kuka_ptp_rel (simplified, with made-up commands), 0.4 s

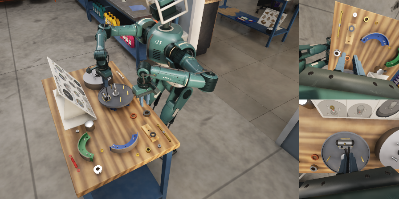R joints 100 6 -96 76 -79 88 -124, 481 30 145, -1 0 -100, 22 -97 0, 4. L joints 124 75 -109 112 104 -99 127, 384 359 207, -1 -1 -100, 100 1 -1, 22. Torso joints 386. Base. Camera 767 1065 947, -38 -64 -67, -87 50 1

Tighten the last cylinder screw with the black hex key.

R: PTP_REL {A1 -0.19, A2 0.18, A3 -0.13, A4 0.34, A5 -0.17, A6 -0.22, A7 0.14}
R: GRIP(0.3)
